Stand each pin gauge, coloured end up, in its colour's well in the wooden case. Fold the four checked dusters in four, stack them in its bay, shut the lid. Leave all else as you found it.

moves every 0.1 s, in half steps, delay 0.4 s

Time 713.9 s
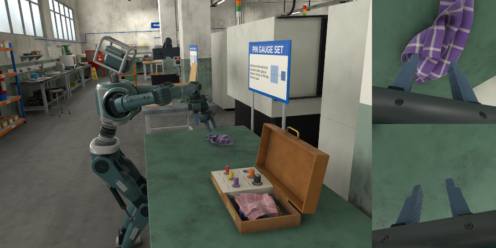C515 R509613663500600500507500400036e468558600 L537640715534594505565473571046e463574760

L511536502
L511532502
L507520500
hold
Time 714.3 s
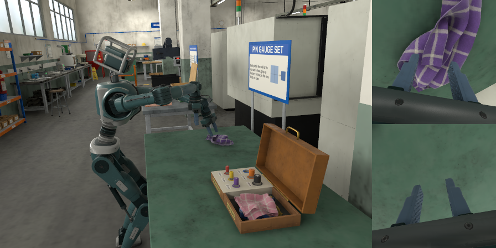C515 R509613663500600500507500400036e468558600 L539647715534594506565472571046e463579756

L500500500
hold
hold
hold
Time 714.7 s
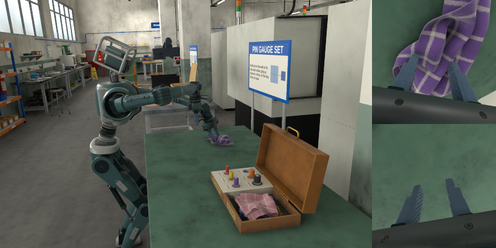C515 R509613663500600500507500400036e468558600 L541653715534594505565472570046e462582753

L500500500500500500490
L500500500500500500490
L500500500500500500490
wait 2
L500500500500500500490
L500500500500500500490
L500500500500500500490
L500500500500500500490
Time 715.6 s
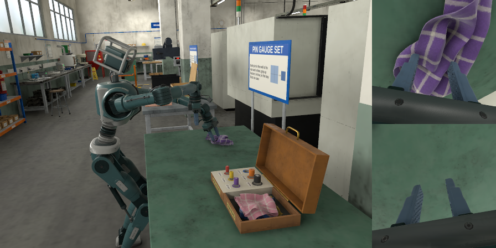C515 R509613663500600500507500400036e468558600 L541653715534594506565472570038e462582753

L500500500500500500490
L500500500500500500492
L500500500500500500493
hold
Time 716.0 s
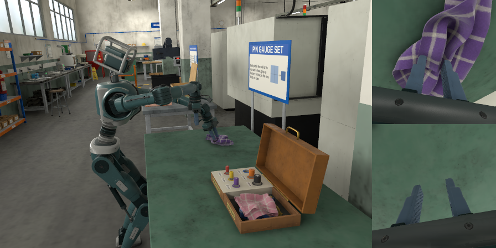C515 R509613663500600500507500400036e468558600 L541653715534594506565472570021e462582753

L500500500500500500495
hold
hold
hold
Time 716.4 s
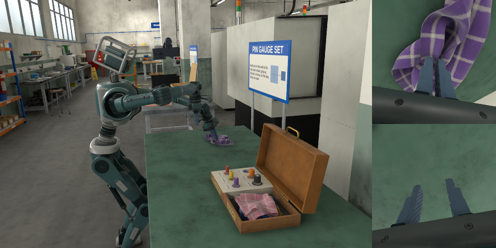C515 R509613663500600500507500400036e468558600 L541653715534594506565472570006e462582753

hold
R498500504500498500530 L491482504501508502500
R497500507 L482464510503514505500
R494498509500496500500 L478456513505518507500
R494500509500496500500 L478458510505518507500
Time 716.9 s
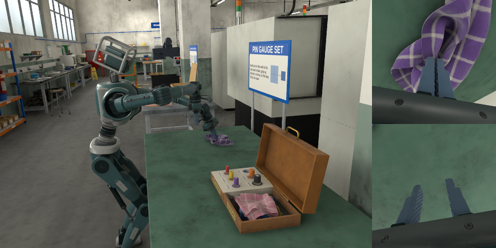C515 R509613663500600500507500400036e468558600 L541653715534594506565472570002e462582753

R495500506500496500500 L479456512505518504500
R495500506500494500500 L479458512505518504500
R495500506500494500500 L475466513505522507500
R496500508500494500500 L470476513507528510500
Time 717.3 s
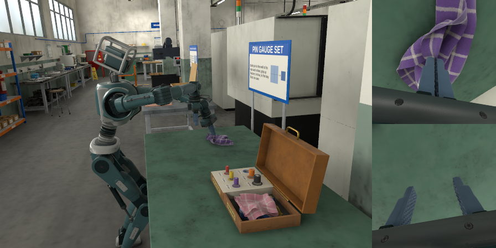C515 R508613664500600500509500400066e468558601 L537645717532595505574472561002e463576761

R496500508500496500500 L467482516507530510500
R493500507500496500500 L467482516505530511500
R493500507500494500500 L467480516505530511500
R496500508500494500500 L467480516506532508500
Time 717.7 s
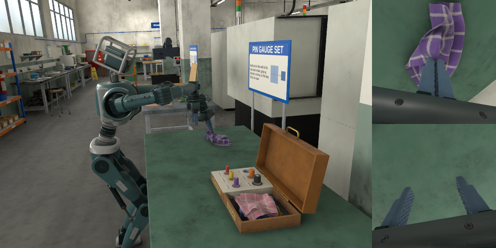C515 R507613666500600500513500401066e468558602 L532637720529596503584473547002e461571768

R496500508500494500500 L468482517506532508500
R495500506500494500500 L468482517505530511500
R495500506500494500500 L467482516505530511500
R495500506500496500500 L467480516507530510500
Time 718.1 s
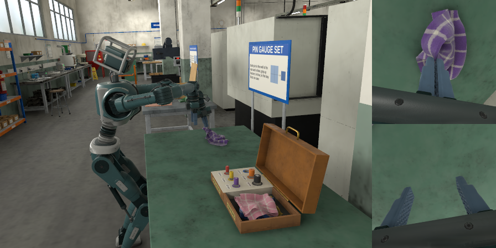C515 R506613667500600500517500401066e469558603 L525633723523597502594477526002e460568775

R496500508500496500500e501492504 L467480518507530510500
R494500509500494500500 L465482517504530509500
R492500513500494500500 L459494514503532508500
R488500518500496500500 L449508511503532508500
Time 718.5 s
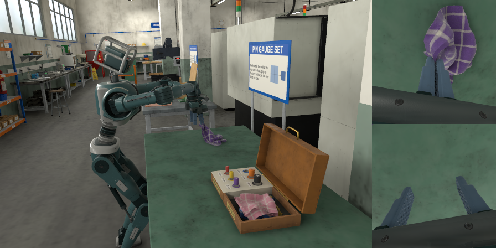C515 R505613669500600500521500402066e469558603 L518629727517598501598483503002e457565781

R486500522500496500500 L444514510503532508500e481496535
R486500522500496500500 L441514510500530507500e483496531
R486500522500496500500 L444514510500530507500
R485500520500496500500 L444516510500530507500
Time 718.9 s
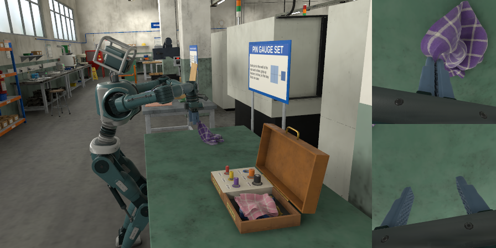C515 R503613672500600500525500403066e470556605 L509628730512599501597488480002e455563787

R485502520500496500500 L442516511503532508500
R486500522500496500500 L442514511503532508500
R486500522500496500500 L444514510500532507500
R486500522500496500500 L444514510500532507500
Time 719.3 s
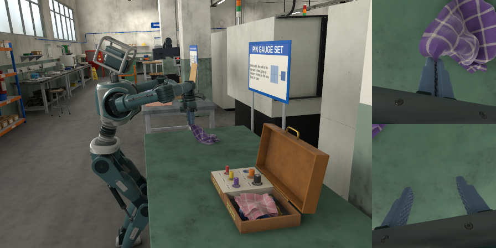C515 R500613676500600500528500404066e471556608 L497631733508600499591493458002e451563794

R486500522500496500500 L444514510502532506500
R488500518 L445512509502528506500
R492500513500498500500 L465508505502518506500
hold
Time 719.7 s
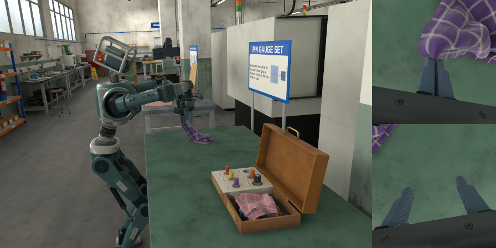C515 R497613681500600500530500405066e472556611 L485634735503600499578497438002e447565800

hold
hold
hold
hold
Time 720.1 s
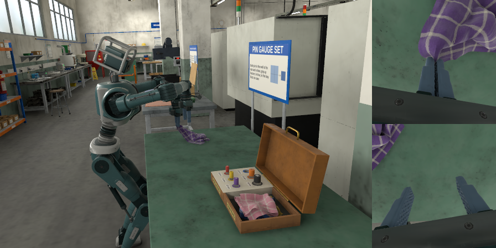C515 R495613684500600500532500405066e473555613 L477635736500600500569500428002e445565803

R509514513503512500472 L500504503494504499500
R517526527504526502500 L496508505490506497500
R521532534504532502500 L493512505489508495500
R521530534504532502500 L492512506490508497500
R520532532504532502500 L493510505489508498500
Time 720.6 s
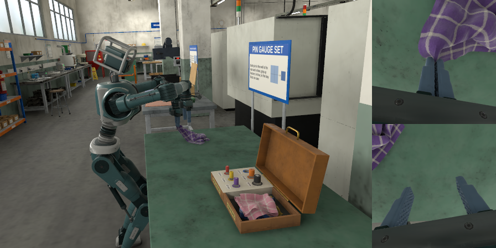C515 R496614685500600501529500404064e474556613 L477636736500600499568499427002e444566803

R520532532504532502500e511510534 L493510505489508498500
R520532535504530502500 L493510505489508498500
R520530535504530502500 L493510505489508498500
R520532532504532502500 L493510505489508495500
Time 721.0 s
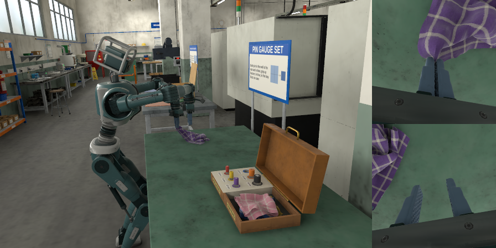C515 R501621692499600503506503400038e476559620 L476638738502600491564492424002e440568808

R520530532504532502500 L493510505489508495500
R520530532504532502500 L493510505489508498500
R519528531504528502500 L493508505489508498500
R512518521503518500500 L495506503
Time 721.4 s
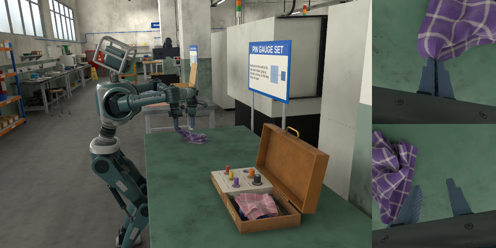C515 R506628699498600506480506402038e479562627 L474640739504598482559483421002e436571812

L498502501
hold
hold
R503504500500514500503
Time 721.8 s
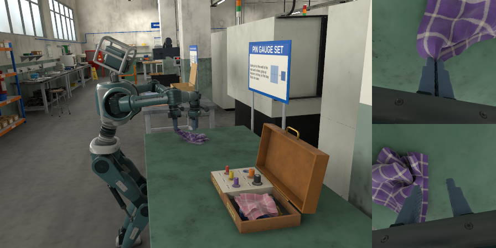C515 R509633705498600508464507407038e480566632 L473642740504597476555478420002e432573816

R502508503498530501500
R502510503498538501500
R502510503498538501500
R502510503498538501500
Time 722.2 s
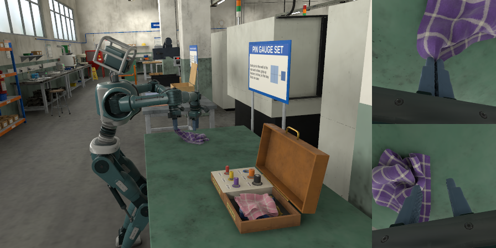C515 R509633705499600509457507410041e480566632 L473642740504597476555478420002e432573816

R503510505498538501500
R503510505500536503500
R502510503500536503500
R502510503498538501500
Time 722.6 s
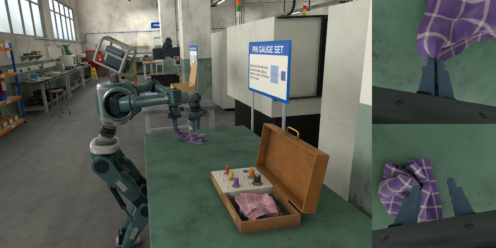C515 R510636705500600507434506425041e480566634 L473642740504597476555478420002e432573815

R502510503498538501500
R502510503498536501500e501498512
R502510503498536501500e501498512
R503510505498538501500e500498510
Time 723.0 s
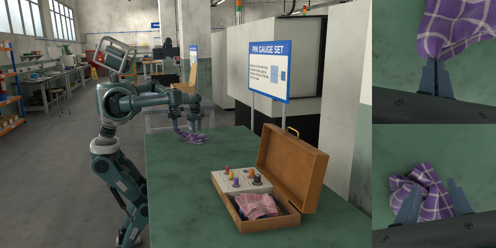C515 R510637706501600507418505443041e480567636 L473642740504597476555478420002e432573815

R502510503500538503500e501500512
R502510503500536503500
R503508505498536501500
R503510505498538501500
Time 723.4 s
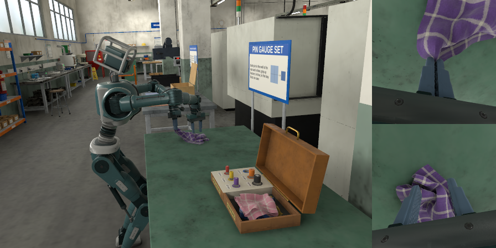C515 R511640707502600505405503468041e480567638 L473642740504597476555478420002e432573815

R502512503498538501500
R502510503498536501500
R502510503498536501500
R502510503498538501500
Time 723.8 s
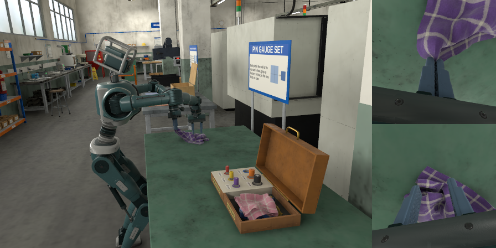C515 R511642708502600504400502495041e480567640 L473642740504597476555478420002e432573815

R502510503500538503500
R501510504500536503500
R501510504498536501500
R502510503498538501500
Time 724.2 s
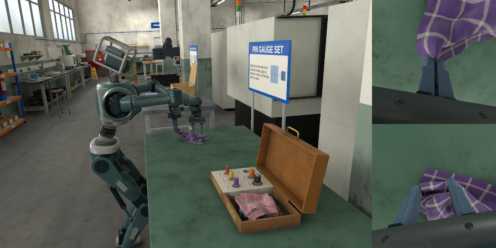C515 R512644709502600502402501522041e480568642 L473642740504597476555478420002e432573816

R502512503498536501500
R501520502498522501500
R501530502
R500536500
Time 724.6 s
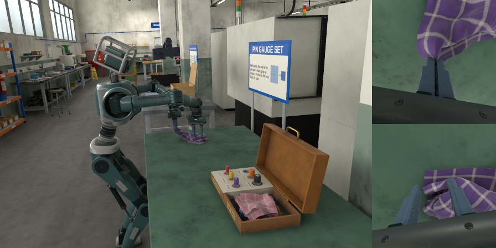C515 R512646709501600501412500548041e480569645 L473642740504597476555478420002e432573816

R500538500
R500538500
R500536500
R501520502
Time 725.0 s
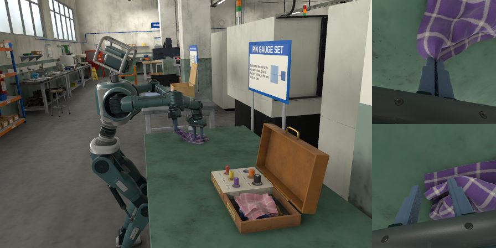C515 R512652710500600500417500556041e480572646 L473642740504597476555478420002e432573816

hold
R500500500
hold
hold
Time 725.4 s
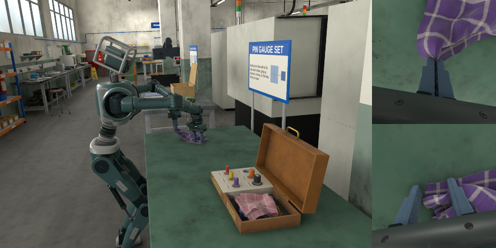C515 R512658710500600500417500556041e480576648 L473642740504597476555478420002e432573816

R500502500
R500504500
R500506500
R500506500
R500506500
R500506500
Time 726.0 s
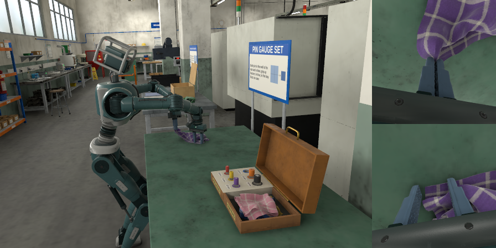C515 R512659710500600500417500556041e480577648 L473642740504597476555478420002e432573816

R500508500
hold
R500506500
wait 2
R500506500500500500460
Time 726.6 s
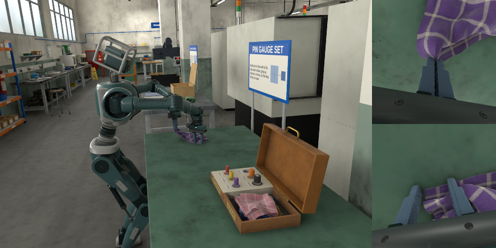C515 R512659710500600501417500556041e480577648 L473642740504597476555478420002e432573815

hold
hold
hold
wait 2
R502508496
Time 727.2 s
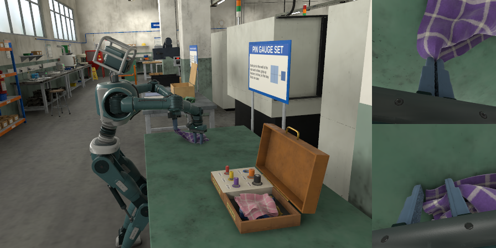C515 R512659710500600501417499556026e480577648 L473642740504597476555478420002e432573816

hold
hold
hold
R501492494496502498500 L502498499
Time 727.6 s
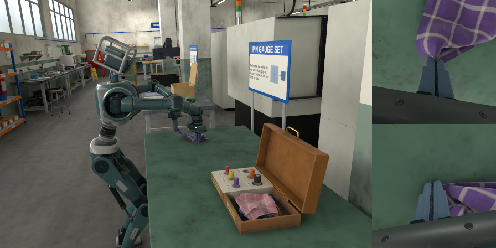C515 R512659710500600501417499556002e480577648 L473642739504597476555477420002e432573816

R500476493494504499500 L503494498501502502500
R498456487496512501500 L506482498504508502500
R492444481498520501500 L507470500507512500500
R487440475500522500500 L510466503509514499500e512476489
R486440473500524500500 L510466503506516498500e509476491
R489440474500524500500 L510466503506516498500e507478493
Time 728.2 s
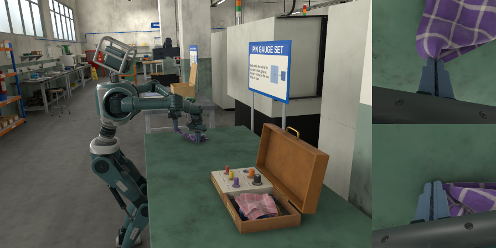C515 R512655709500600499419501559002e480574647 L474640739503597477553479418002e433572815

R487442475500524500500 L510466503507516500500e507476493
R487442475500524500500 L510466503509514499500e511480488
R487440475500524500500 L510464503509514499500e509478489
R484440477498522501500 L510458500507514500500
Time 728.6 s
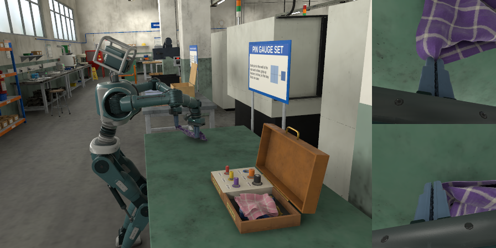C515 R510643704500600499429501570002e480565639 L476634740502598481545482413002e435568813

R482442478498520501500 L512452499508512501500
R482442481500520500500 L512448499508510501500
R479440480500520500500 L510446498507508500500
R477440482498520501500 L510446498507508500500
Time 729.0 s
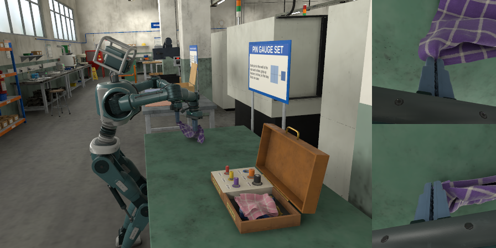C515 R507631699501600500442501582002e478557632 L478626740502599487535487407002e437563810

R477440482498520501500 L512444496508510501500
R480440482500520500500 L513446498508510501500
R480440482500520500500 L512446496508510501500
R479440480498520501500e480462482 L512446496508510501500
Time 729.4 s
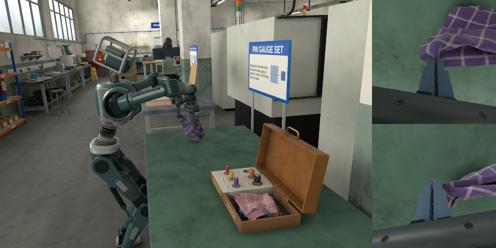C515 R502618695500600499455501589002e476550626 L480615740501600492529492405002e439557807

R480440482499518498500 L510446498508508501500
R485442486499514498500 L509444499504506499500
R490442492500510500500 L503442500503504500500
R492440496498508501500 L500440500e495470489
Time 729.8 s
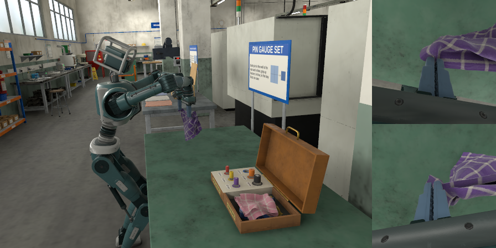C515 R498605692500600499468501595002e472543622 L483604739499600497521497402002e442552802

R492440496498508501500 L500440500502502499500e494468487
R491440494498508501500 L500440500502502499500e494470487
R492442496500508500500 L500440500501502502500e495472486
R494440495499508498500 L500442500501502502500
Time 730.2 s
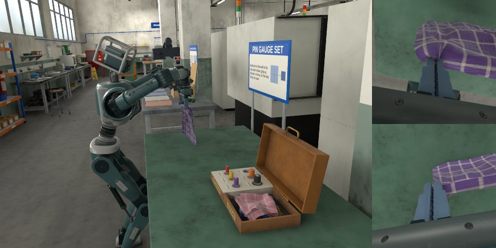C515 R495593690501600500477500597002e468537620 L485591738499600500517500402002e442546799

R494444495497506500500 L500446500e492470486
R495466496 L498466501e491476491
R499488498 L500488503
R502500499500502500500
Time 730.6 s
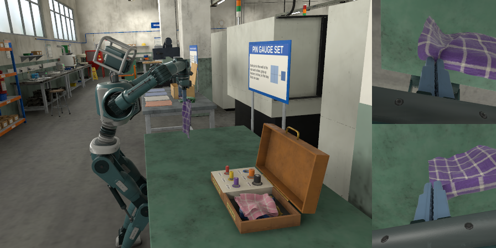C515 R493580689500600500483500599002e465532620 L485579738499600500516500401002e441540796

hold
hold
hold
hold
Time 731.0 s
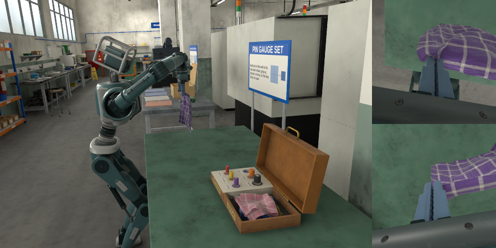C515 R492573688500600499485501599002e464530620 L485572738499600500515500401002e440537795

hold
hold
hold
hold
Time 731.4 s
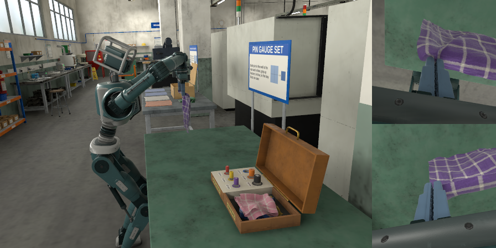C515 R492573688500600500485500599002e464530620 L485572738499600500515500401002e440537795

hold
hold
hold
hold
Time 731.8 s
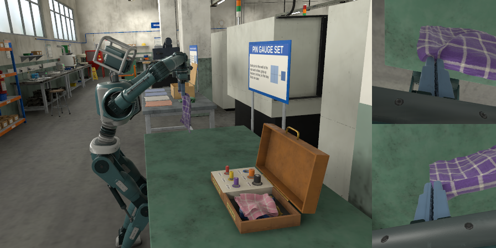C515 R492573688500600500486500599002e464530620 L485572738499600500515500401002e440537795

hold
hold
hold
hold
